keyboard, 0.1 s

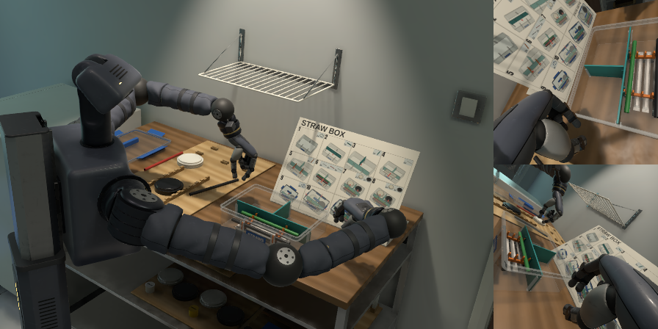R 314 789 1307, -16 87 47, -29 -50 82, 26, tips 15 26 124, 24 67 125, 6 67 125, -10 40 66, -22 39 59. L 25 789 1582, -20 97 -16, -97 -22 -12, 5, tips 15 -33 124, 16 -62 126, 7 -43 74, -10 -40 66, -22 -39 60. Base. Camera 1705, 3 43 90, 100 -6 0

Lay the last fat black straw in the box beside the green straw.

L> a2 w13 e3 l2
